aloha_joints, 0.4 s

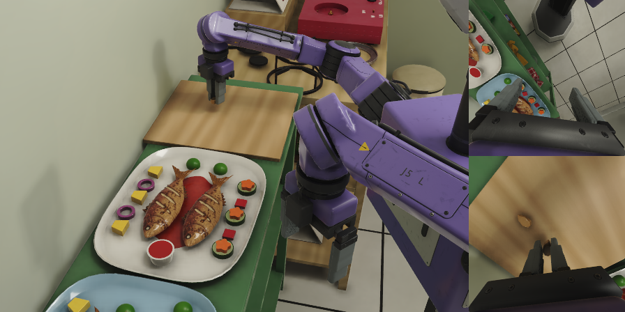R joints 136 100 58 84 -53 -129 -4, 374 -648 61, 1 0 -100, -58 81 -1, 19. L joints 155 41 62 111 -3 -114 119, 369 139 266, 0 0 -100, -37 93 0, 94. Torso joints 769. Base. Camera 589 638 844, -16 -78 -61, -98 21 0
[2.707, 0.710, 1.077, 1.943, -0.061, -1.984, 2.072, 1.00, 2.372, 1.742, 1.020, 1.467, -0.917, -2.246, -0.074, 0.20, 0.769, 0.000, 0.000, 0.000]

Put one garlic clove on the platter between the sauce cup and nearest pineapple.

[2.707, 0.710, 1.077, 1.943, -0.061, -1.984, 2.072, 1.00, 2.302, 1.592, 1.016, 1.617, -0.816, -2.172, 0.563, 0.19, 0.769, 0.000, 0.000, 0.000]
